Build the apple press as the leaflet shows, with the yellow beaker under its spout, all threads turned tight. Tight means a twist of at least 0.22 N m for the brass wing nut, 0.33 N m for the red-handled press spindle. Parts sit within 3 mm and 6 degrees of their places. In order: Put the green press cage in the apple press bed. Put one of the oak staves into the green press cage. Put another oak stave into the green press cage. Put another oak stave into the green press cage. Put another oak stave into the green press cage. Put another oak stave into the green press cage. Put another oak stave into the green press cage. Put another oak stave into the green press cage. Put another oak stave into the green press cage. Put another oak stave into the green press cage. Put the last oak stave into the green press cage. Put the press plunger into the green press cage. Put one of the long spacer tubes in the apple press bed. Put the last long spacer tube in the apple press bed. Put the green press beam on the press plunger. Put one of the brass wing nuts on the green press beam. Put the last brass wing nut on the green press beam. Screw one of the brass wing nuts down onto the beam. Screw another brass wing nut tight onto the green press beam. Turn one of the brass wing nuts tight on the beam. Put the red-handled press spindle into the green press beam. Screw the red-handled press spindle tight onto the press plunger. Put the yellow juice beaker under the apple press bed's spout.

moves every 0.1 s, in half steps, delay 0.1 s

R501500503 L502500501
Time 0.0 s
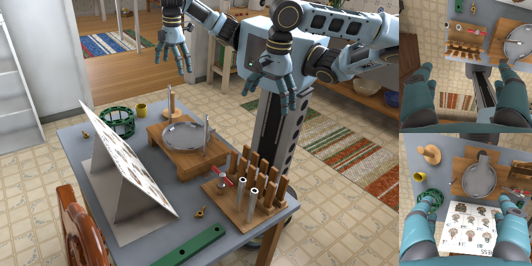C536 R478601482500600500569500427112t519434631i519566631m481566631r481434631e474559558 L547597419500600500431500573112t519566631i519434631m481434631r481566631e623555421

B501497494
B502490479
L498498504 B504482461
R494500508 B505476449
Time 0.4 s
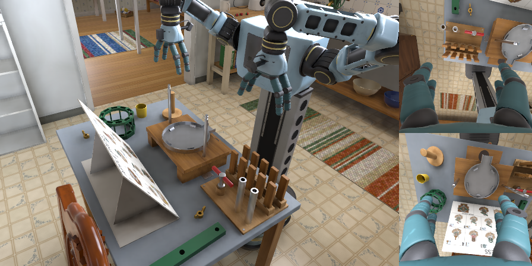C536 R475601487500600501566501425112t519434631i519566631m481566631r481434631e473559561 L542597421500600501434499575112t519566631i519434631m481434631r481566631e619555421

B505476449
B504481460
B502490479
hold
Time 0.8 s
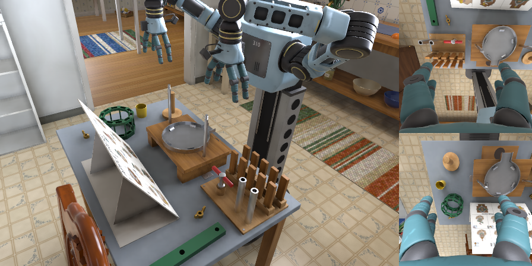C536 R460602509501600500556499417112t519434631i519566631m481566631r481434631e471559582 L518597435501600500444501583112t519566631i519434631m481434631r481566631e596555423

hold
hold
hold
hold
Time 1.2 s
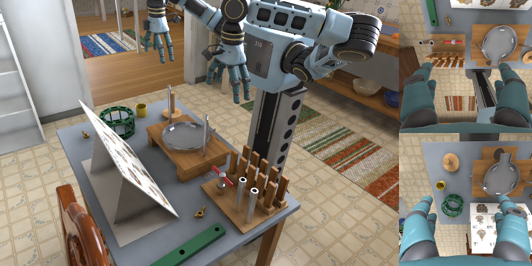C536 R463601508500600501556500417112t519434631i519566631m481566631r481434631e471559583 L521597433500600500444500583112t519566631i519434631m481434631r481566631e595555423

hold
hold
hold
hold
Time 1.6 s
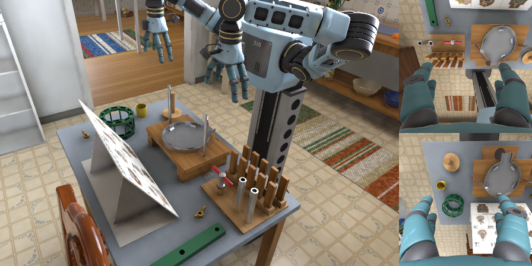C536 R462601508500600500556500417112t519434631i519566631m481566631r481434631e471559583 L520597434500600500445500583112t519566631i519434631m481434631r481566631e595555423

hold
hold
R484528496500494500500t500509500i500491500m500491500r500509500 L522498484
R465558489500486500500t500512500i500488500m500488500r500512500 L545498462
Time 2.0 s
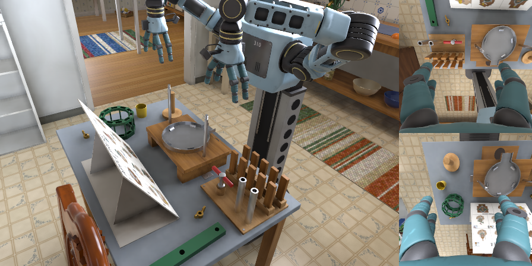C536 R462601508500600500556500417112t519434631i519566631m481566631r481434631e471559583 L520597434500600500445500583112t519566631i519434631m481434631r481566631e595555423

R441594478500478500500t500511500i500489500m500489500r500511500 L568500439
R426616473499474502500t500511499i500490499m500490499r500510499 L578500428
R416632470499470502500t500511500i500489500m500489500r500511500 L573500434
R414640471499468502500t500511500i500489500m500489500r500511500 L560500450
